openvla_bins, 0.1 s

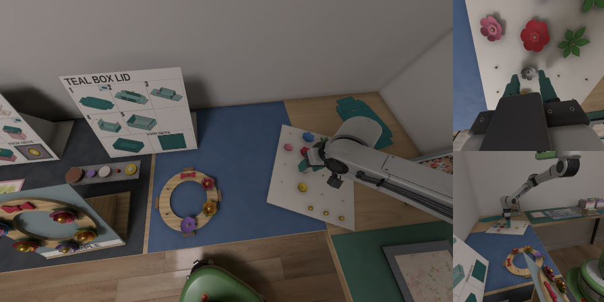R 301 60 557, 0 41 91, 100 -2 1, 41. Base. Head 29 66. Camera 575, 0 -41 -91

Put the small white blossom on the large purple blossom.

128 129 130 128 128 128 111 128 128 128 128 128
